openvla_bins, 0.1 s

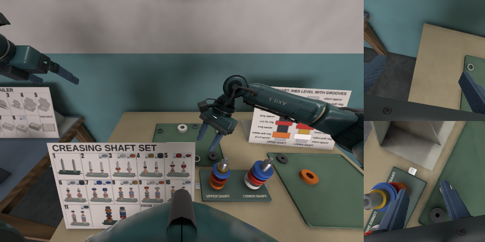R 86 77 442, -32 85 41, -61 -52 60, 48. L -409 -133 400, 0 19 98, 100 0 0, 110. Base. Head 0 41. Camera 1362, 0 -75 -66

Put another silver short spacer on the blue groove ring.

126 130 135 129 118 120 111 128 128 128 128 128 128 255 128 128 128 128 128
